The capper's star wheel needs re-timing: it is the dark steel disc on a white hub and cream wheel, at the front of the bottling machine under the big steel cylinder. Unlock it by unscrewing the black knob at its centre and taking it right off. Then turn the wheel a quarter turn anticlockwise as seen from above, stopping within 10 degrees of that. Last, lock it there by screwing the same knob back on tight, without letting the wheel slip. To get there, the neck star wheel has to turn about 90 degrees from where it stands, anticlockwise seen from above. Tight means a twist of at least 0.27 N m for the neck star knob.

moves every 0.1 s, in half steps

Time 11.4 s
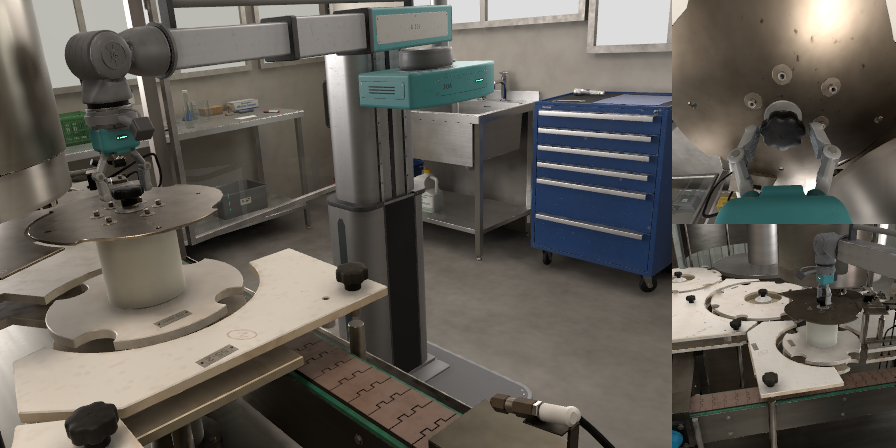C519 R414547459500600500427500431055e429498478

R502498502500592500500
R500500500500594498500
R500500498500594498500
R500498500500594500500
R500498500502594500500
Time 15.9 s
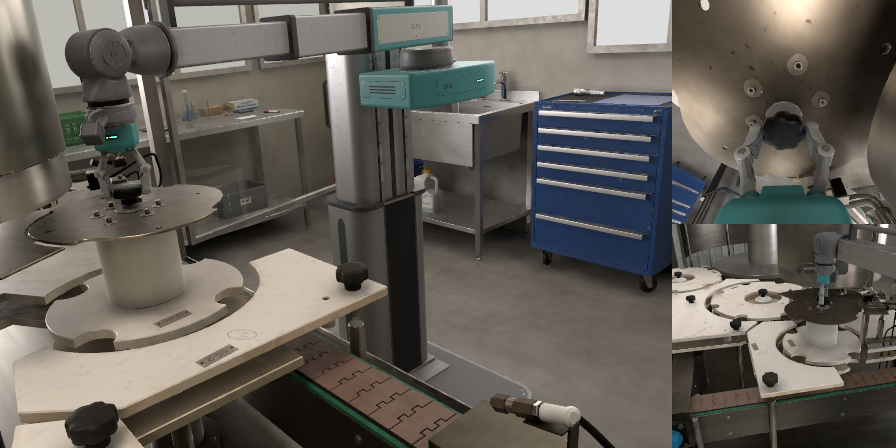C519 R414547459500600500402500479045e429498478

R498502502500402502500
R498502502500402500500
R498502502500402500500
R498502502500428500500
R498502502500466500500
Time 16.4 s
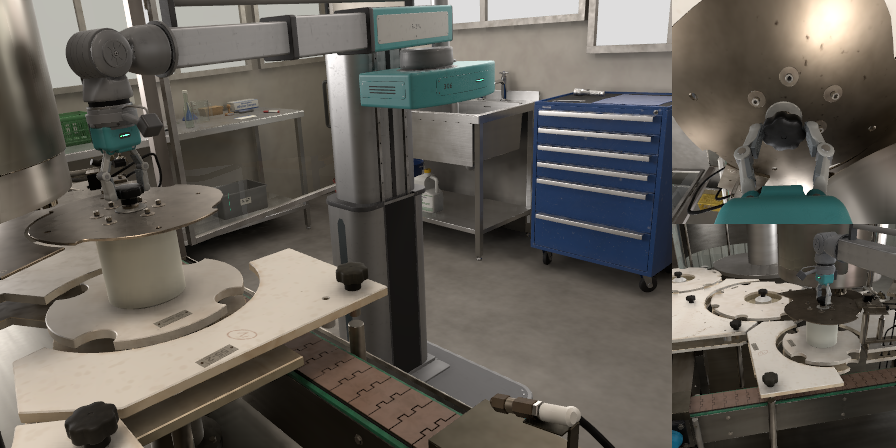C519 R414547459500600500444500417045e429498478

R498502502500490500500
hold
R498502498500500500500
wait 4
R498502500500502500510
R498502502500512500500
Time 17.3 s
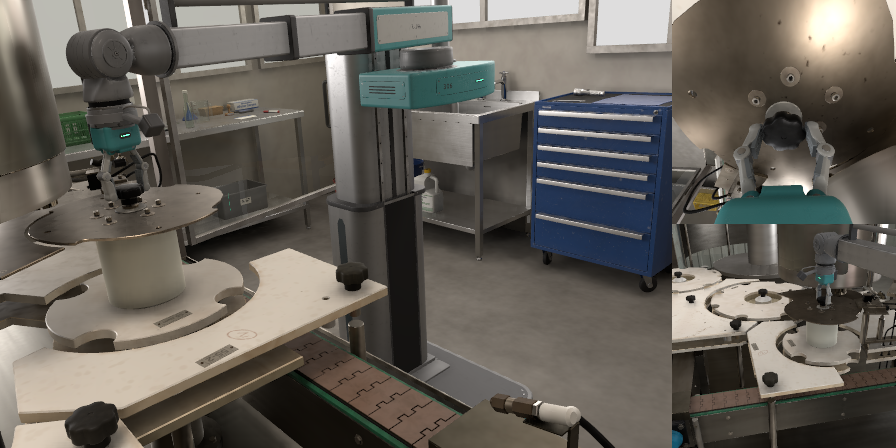C519 R414547459500600500443500418047e429498478

R498502502502544500500
R500498502502576500500
R502498500500590500500
R500500500500594500500
R500500500500594500500
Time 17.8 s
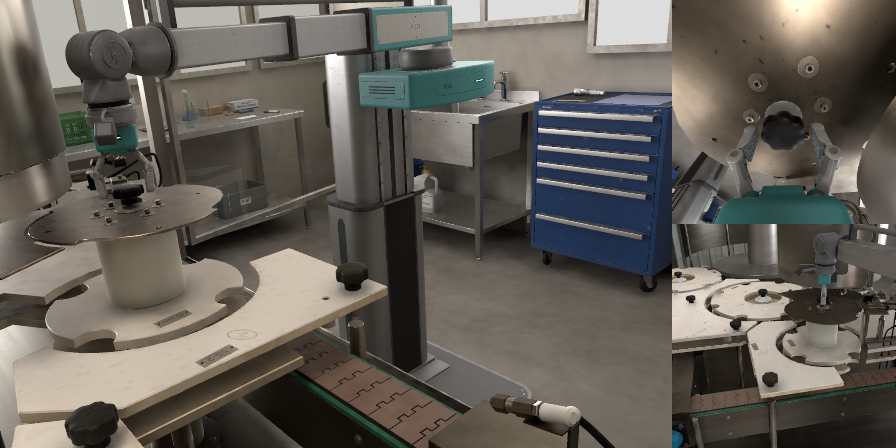C519 R414547459500600500402500479055e429498478

R500498500500594500500
R500500500500594500500
R500500500500594500500
R500500500500594500500
R500500500500594498500
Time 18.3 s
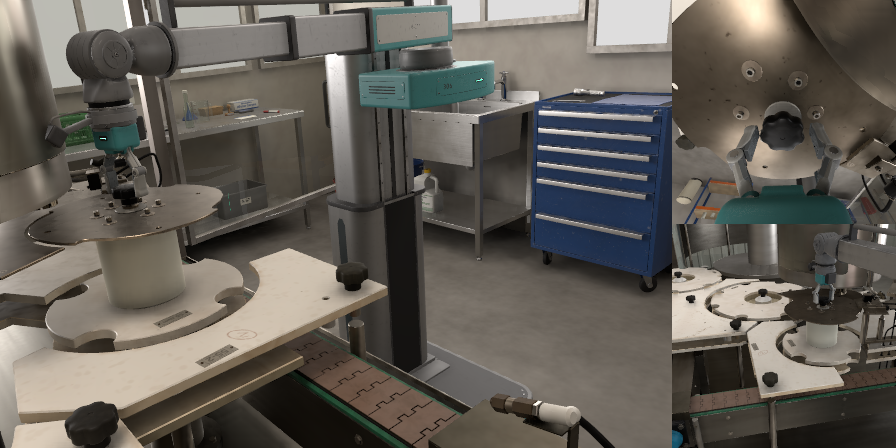C519 R414547459500600500422500563055e430498479

R500500500500594498500
R500500500502594500500
R500500500502594500500
R500500500500594500500
R500500500500594500500
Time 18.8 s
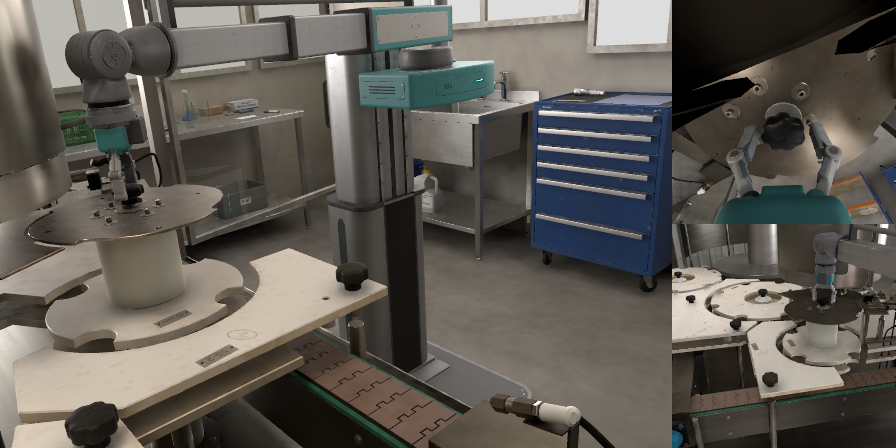C519 R414547459500600500501500600055e429498478

R500500500500594500500
R500500500500594500500
R500500500500596500500
R500500500500596500500
R500500500500594500500
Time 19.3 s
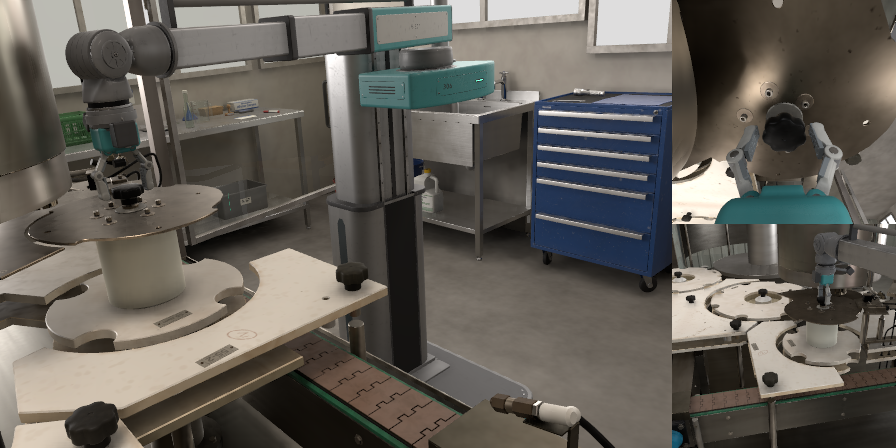C519 R414547459500600500579500561055e429498479

R502500500500594500500
R500500500500594498500
R500500500500594498500
R500500500502592500482
R500500500502564500500
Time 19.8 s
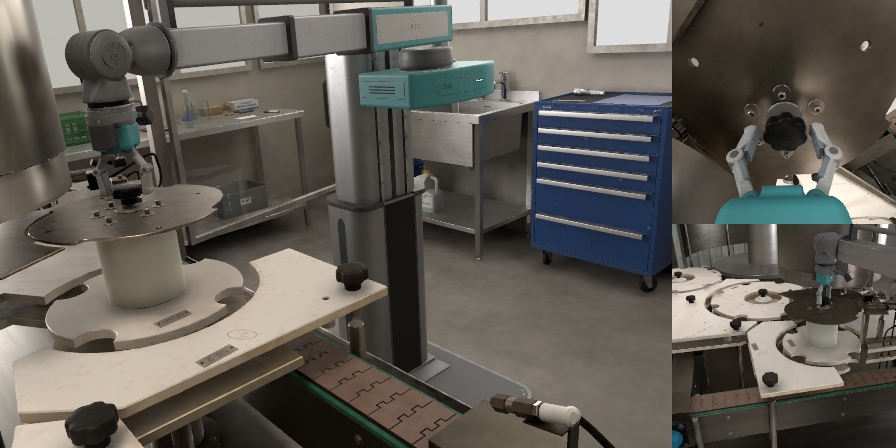C519 R414547459500600500598500480054e429498479

R500500500500528500500
R500500500500478500500
R498500500500432502500
R498500500498408502500
R498500500498404500500
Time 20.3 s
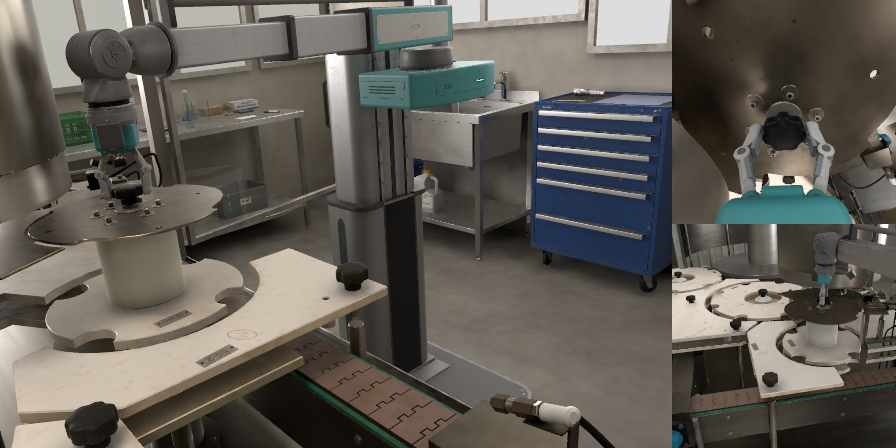C519 R414547459500600500597500525045e429498479

R498500500500404500500
R498500500500402502500
R498500500500402502500
R498500500498404502500
R498500502498404500500
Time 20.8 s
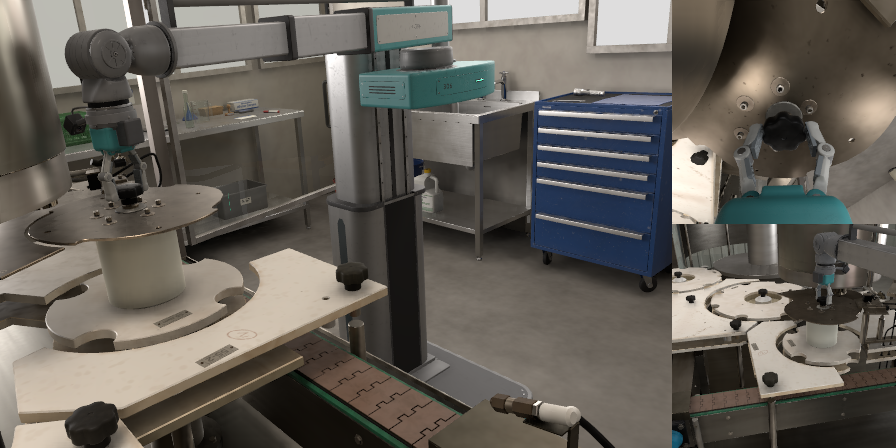C519 R414547459500600500540500592045e429498478

R500500502498402500500
R500500502498402502500
R500500502498402502500
R500500502500404500500
R500500502500402500500
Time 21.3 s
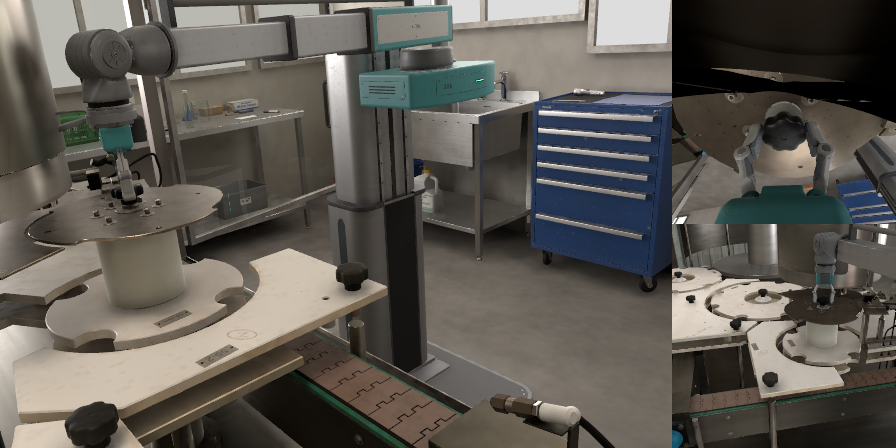C519 R414547459500600500452500587045e429498478

R500500502500402500500
R498500502500404500500
R498500502500404500500
R498500502500402500500
R498500502498402500500
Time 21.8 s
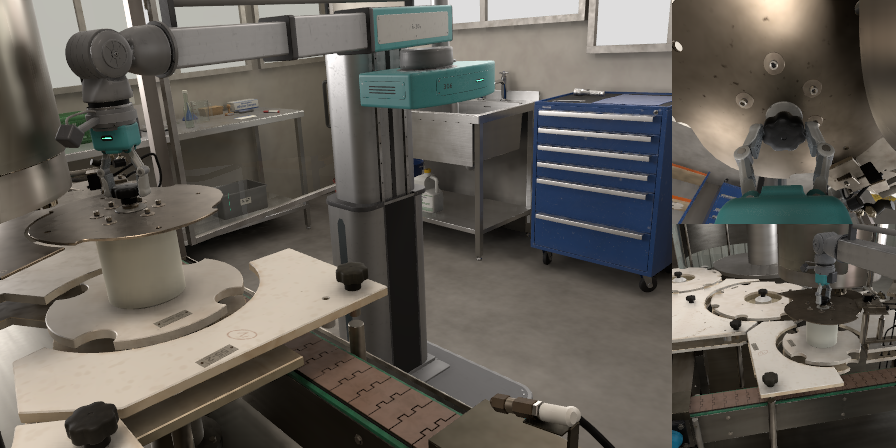C519 R414547459500600500401500515045e429498478

R498500502498402500500
R498502502500402500500
R498502502500404500500
R498502502500404500500
R498502502500404500500
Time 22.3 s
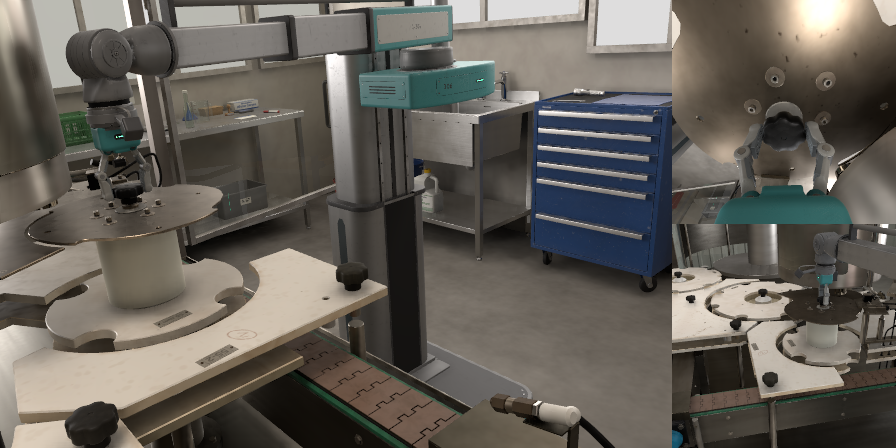C519 R414547459500600500428500431045e429498478

R498502502500428500500
R498502502500468500500
hold
hold
R498502498
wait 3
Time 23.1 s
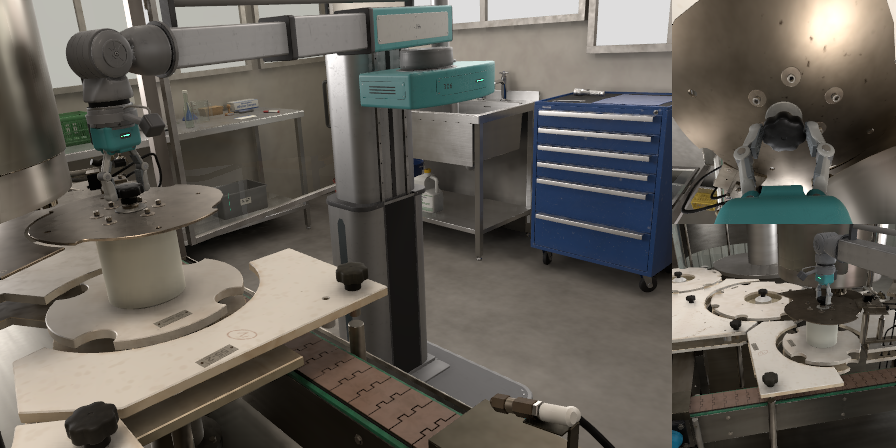C519 R414547459500600500445500416045e429498478

R498502500500504500510
R498502502500512500500
R498502502502544500500
R500498502502576500500
R502498500500590500500
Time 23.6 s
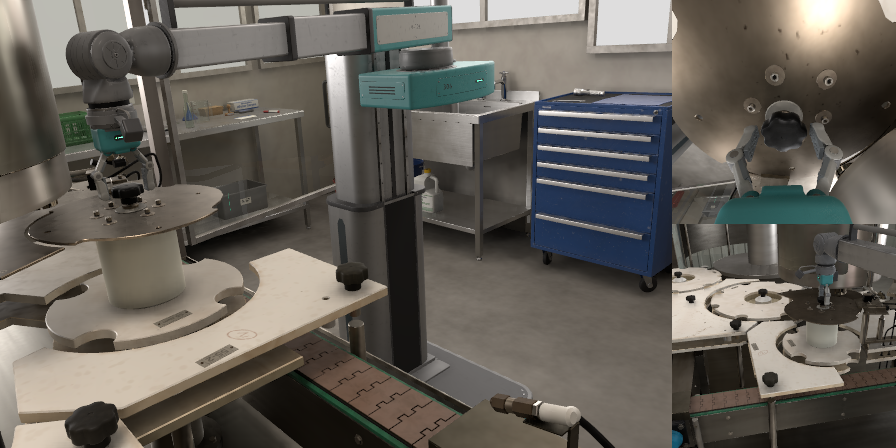C519 R414547459500600500416500445055e429498478

R500500500500594500500
R500500500500596500500
R500498500500594500500
R500498500500592498500
R500500500500594498500
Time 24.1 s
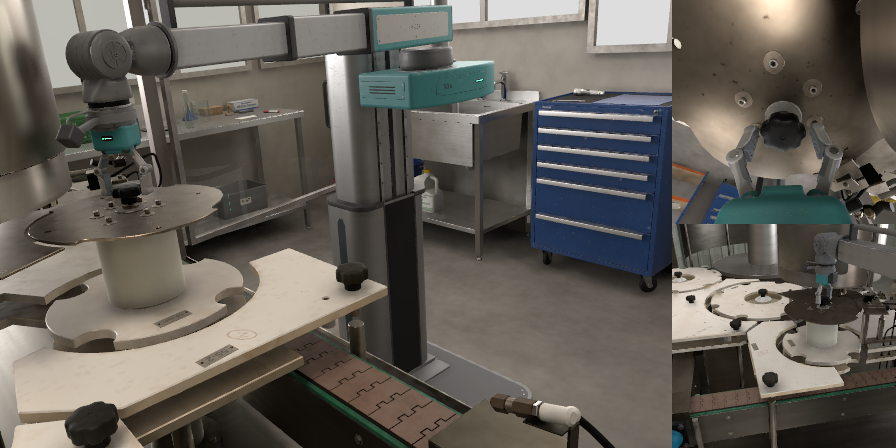C519 R414547459500600500405500531055e429498479

R500500500502594500500
R500500500502594500500
R500500500500594500500
R500500500500594500500
R500500500500594500500
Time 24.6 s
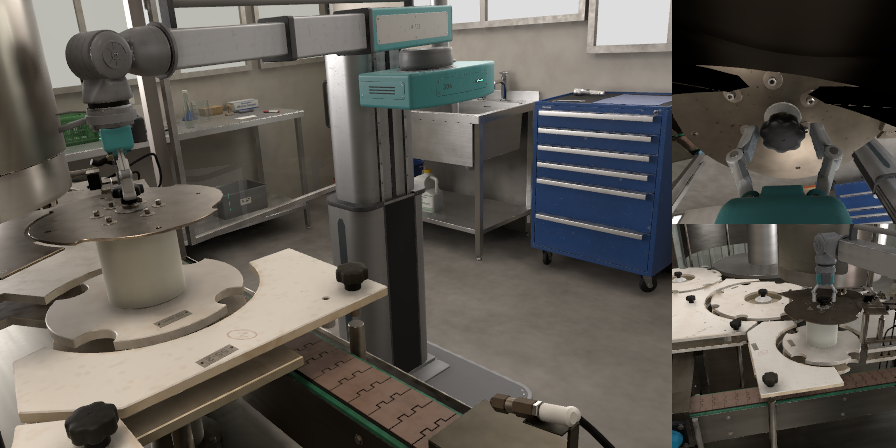C519 R414547459500600500466500594055e429498479

R500500500500594500500
R500500500500594500500
R500500500500594500500
R500500500500592500500
R500500500500594498500
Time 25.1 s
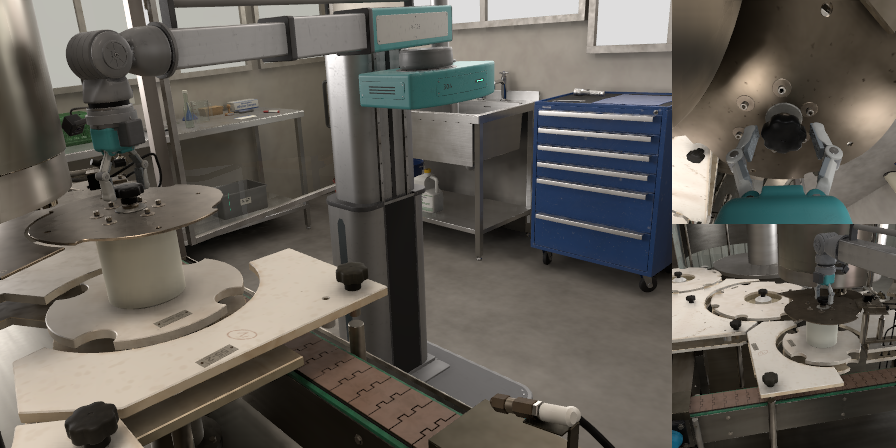C519 R414547459500600500552500585055e429498479

R500500500500594498500
R500500500502594500500
R500500500502594500500
R502500500500592500500
R500500500500594500500
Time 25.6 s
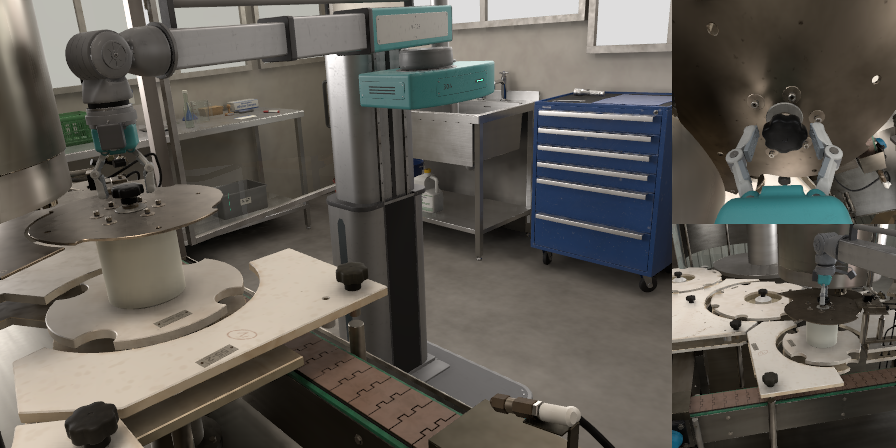C519 R414547459500600500599500513055e429498479

R500500500500592500482
R500500500500566500500
R500500500500528500500
R500500500500476500500
R498500500500432500500
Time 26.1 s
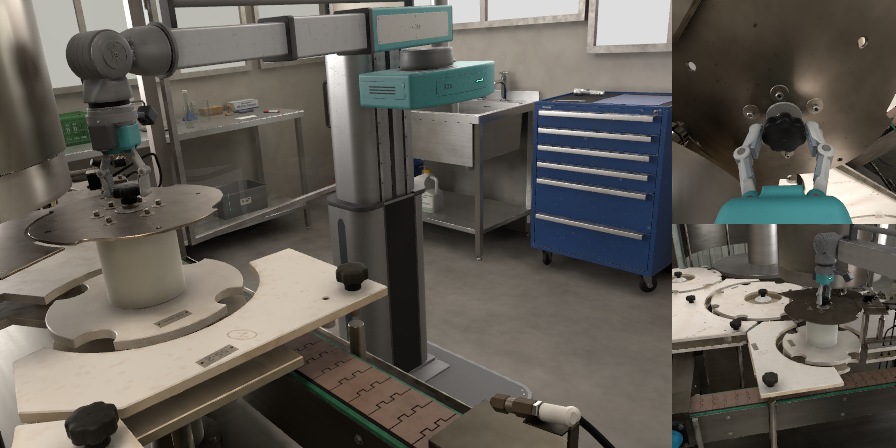C519 R414547459500600500599500489045e429498479

R498500500500408500500
R498500500500402502500
R498500500500402502490
R498500500500402500500
R500500500498404500500
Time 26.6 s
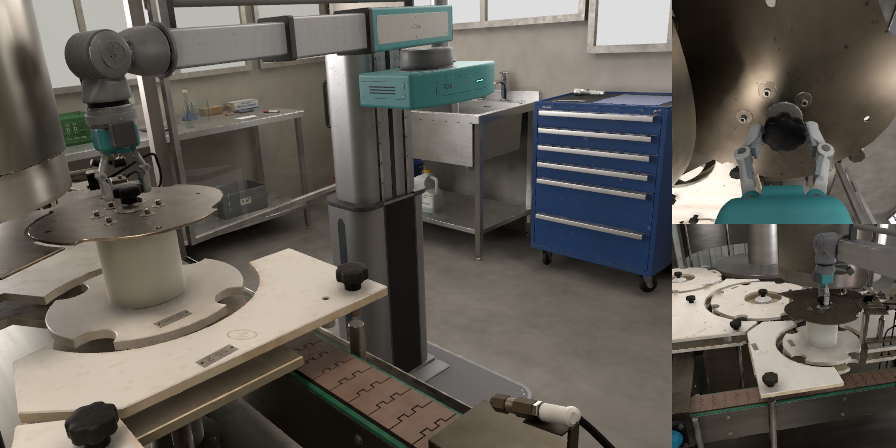C519 R414547459500600500570500571045e429498478

R500500500498402500500
R500500502498402502500
R500500502498402502500
R500500502500402500500
R500500502500402500500
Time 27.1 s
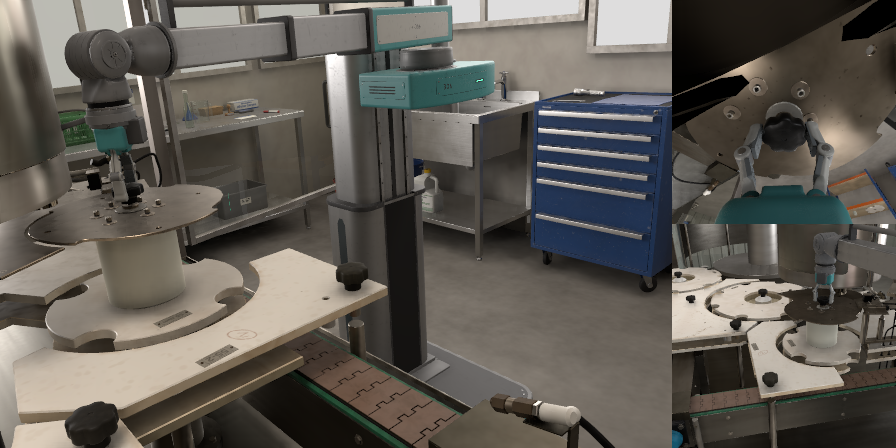C519 R414547459500600500487500599045e429498478

R500500502500402500500
R500500502498402500500
R500500502498402500500
R500500502498402500500
R498500504500402500500
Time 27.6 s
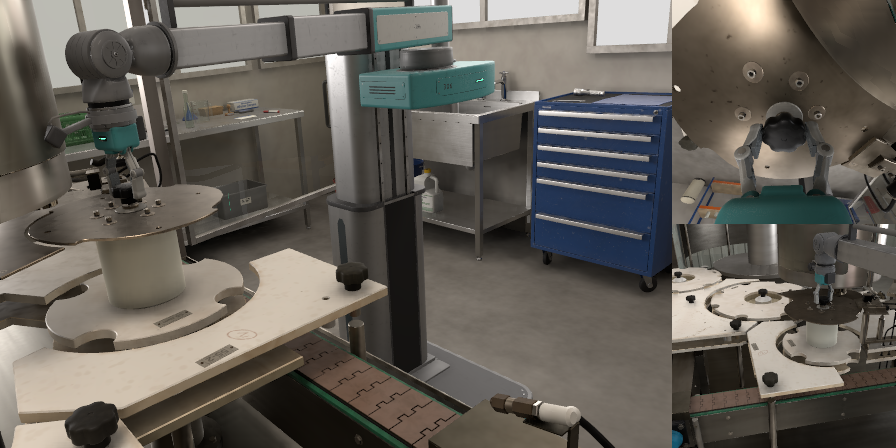C519 R414547458500600500418500557045e429498478

R498500504500404500500
R498500504500402500500
R498500504500402500500
R498500504500402500500
R498500504498402500500
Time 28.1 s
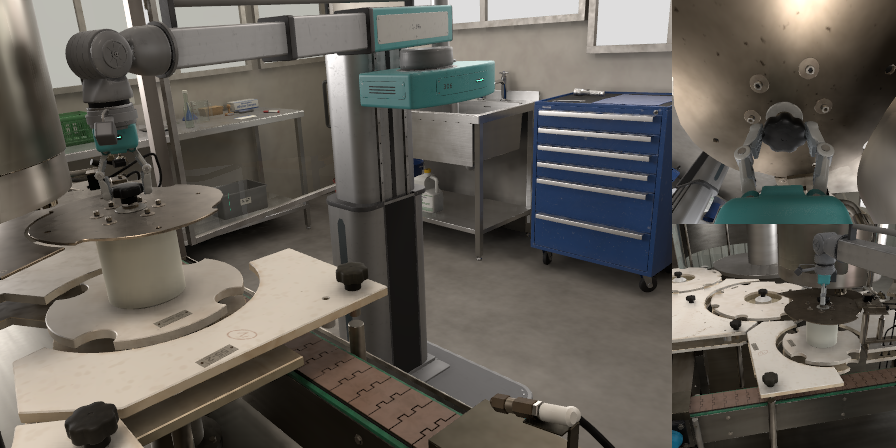C519 R414547459500600500407500462045e429498478

R498500502498402500500
R496502502500402500500
R496502502500428502500
R496502502500466502500
hold
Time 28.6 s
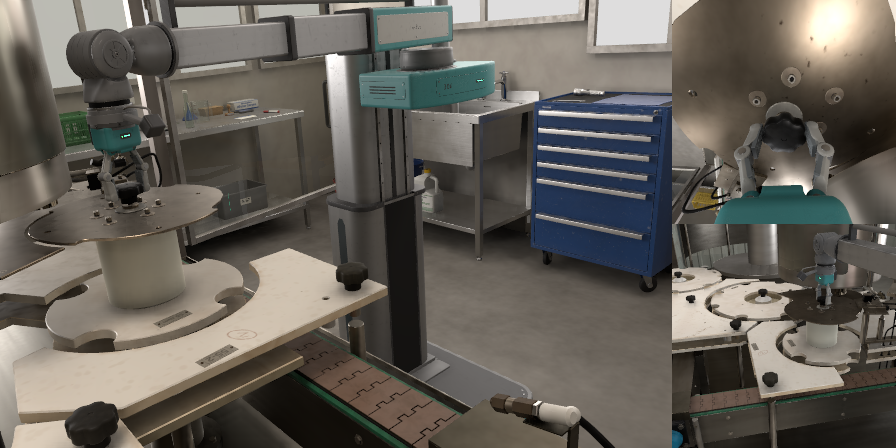C519 R414547459500600500445500417045e429498478

hold
R498502498500500500500
hold
hold
hold
R498502500500504500510
